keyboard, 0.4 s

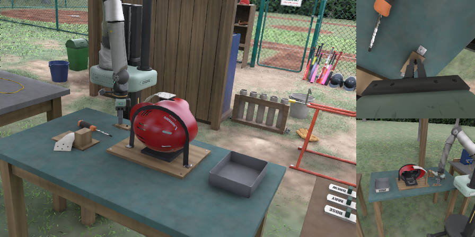R -232 624 1495, 1 100 0, -16 0 99, 8. Base. Camera 656, 3 37 93, 100 -8 0

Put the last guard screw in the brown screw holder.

> f8 x8
